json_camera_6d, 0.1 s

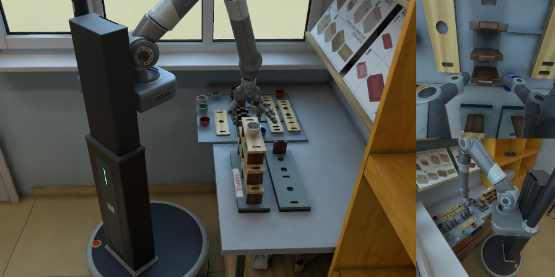R 162 -80 1736, -2 82 58, 100 -2 5, 59, tips 0 -42 176, 30 125 157, 0 40 178, -30 124 157. Base. Camera 1015, 1 -82 -58
{"arm": {"position": [0.162, -0.080, 1.736], "rotation": [-0.055, -0.578, 0.814, 0.998, -0.017, 0.055], "gripper": 0.059, "thumb": [0.000, -0.042, 0.176], "index": [0.030, 0.125, 0.157], "middle": [0.000, 0.040, 0.178], "ring": [-0.030, 0.124, 0.157]}, "base": [0.000, 0.000, 0.000]}

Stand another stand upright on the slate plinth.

{"arm": {"position": [0.162, -0.076, 1.739], "rotation": [-0.055, -0.579, 0.814, 0.998, -0.020, 0.053], "gripper": 0.050, "thumb": [0.000, -0.037, 0.176], "index": [0.030, 0.125, 0.157], "middle": [0.000, 0.035, 0.178], "ring": [-0.030, 0.123, 0.158]}, "base": [0.000, 0.000, 0.001]}
